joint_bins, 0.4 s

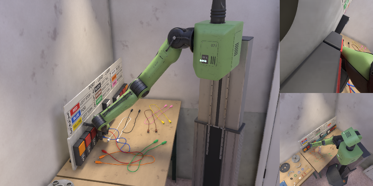R joints 12 35 41 -84 142, 268 -590 41, 1 -21 -98, -90 -42 8, 0, tips 8 37 104, 19 56 108, 7 45 63, -10 43 56. Torso joints 918. Base. Camera 1179 397 877, -74 -55 -39, -58 81 -4

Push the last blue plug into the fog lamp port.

120 129 141 121 132 0 128 128 128 128 128 128 128 128 128 128 128 128 128 128 128 128
